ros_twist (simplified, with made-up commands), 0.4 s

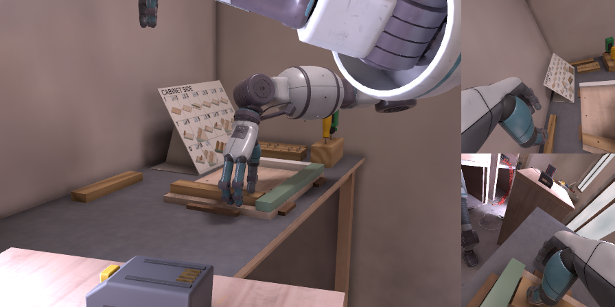R 498 157 907, 4 -6 -100, -47 88 -7, 62, tips 22 16 152, 30 98 155, 6 98 155. L 728 277 1314, 0 1 -100, -91 41 0, 46, tips 21 -25 153, 29 -91 154, 6 -92 155. Base. Camera -449 855 1259, 80 -56 -21, -57 -82 0

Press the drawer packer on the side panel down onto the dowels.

right_twist: {linear: {x: -0.001, y: 0.001, z: 0.014}, angular: {x: 0.00, y: 0.00, z: 0.00}}
right_gripper: {position: 0.063}
right_thumb: {thumb_x: 0.000, thumb_y: -0.003, thumb_z: 0.003}
right_index: {index_x: 0.000, index_y: 0.006, index_z: 0.000}
right_middle: {middle_x: 0.000, middle_y: 0.005, middle_z: 0.000}
left_twist: {linear: {x: 0.009, y: 0.001, z: 0.009}, angular: {x: 0.00, y: 0.00, z: 0.00}}
left_gripper: {position: 0.047}
left_thumb: {thumb_x: 0.000, thumb_y: 0.000, thumb_z: 0.000}
left_index: {index_x: 0.000, index_y: 0.000, index_z: 0.000}
left_middle: {middle_x: 0.000, middle_y: 0.000, middle_z: 0.000}
cmd_vel: {linear: {x: 0.000, y: 0.000}, angular: {z: 0.000}}
